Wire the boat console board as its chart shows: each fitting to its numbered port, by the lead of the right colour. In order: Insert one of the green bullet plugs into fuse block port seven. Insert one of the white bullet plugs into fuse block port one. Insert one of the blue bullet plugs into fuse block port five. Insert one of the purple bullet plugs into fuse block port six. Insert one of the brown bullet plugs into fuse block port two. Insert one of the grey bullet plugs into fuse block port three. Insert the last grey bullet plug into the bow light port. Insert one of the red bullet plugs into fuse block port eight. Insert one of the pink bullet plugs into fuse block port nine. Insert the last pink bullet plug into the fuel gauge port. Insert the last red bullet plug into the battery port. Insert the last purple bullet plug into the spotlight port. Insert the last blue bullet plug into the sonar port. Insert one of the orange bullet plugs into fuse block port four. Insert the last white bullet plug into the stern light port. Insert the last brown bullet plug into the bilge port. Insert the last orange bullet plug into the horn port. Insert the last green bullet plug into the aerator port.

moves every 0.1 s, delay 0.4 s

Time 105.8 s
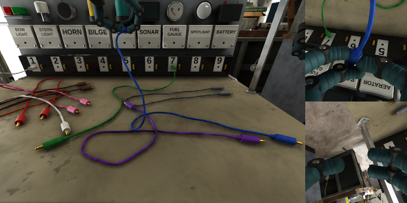C529 R585521326500574567407476528026t500478630i512521631m488521631e639472235 L481509351524581554403522511000t500508629i512486632m488504628e418508287 E500529

L492536525498489500500t500487491i500516492
L496534526499492500500t500486490i500517491m500507495
L499528527500495500500t500484488i500519490m500508494
L501521526501496500500t500483487i500519489m500509493
L501513524
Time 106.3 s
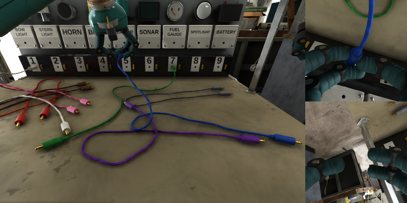C529 R585521326500574567407476528026t500478630i512521631m488521631e639472235 L474528362506587550404518479000t500508629i512486632m488504628e423511286 E500529

L501507520
L500502512
L500500504500500500500t500485488i500518490m500508494
Lt500488491i500516492m500505496
Li500515492
